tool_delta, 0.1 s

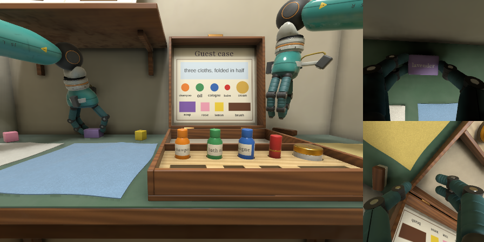R 266 22 399, -3 100 4, -74 0 -67, 42, tips 0 -30 146, 12 29 147, -12 29 147. L -310 90 515, 1 92 38, 100 -1 0, 47, tips 0 32 145, 12 -32 146, -12 -32 146. Base. Head 0 7. Camera 120, 0 12 99, 100 0 0

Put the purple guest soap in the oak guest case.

R506468503502501514501t500500500i500500500m500500500 L500500500500500500485t500485496i500512498m500512498 E500500
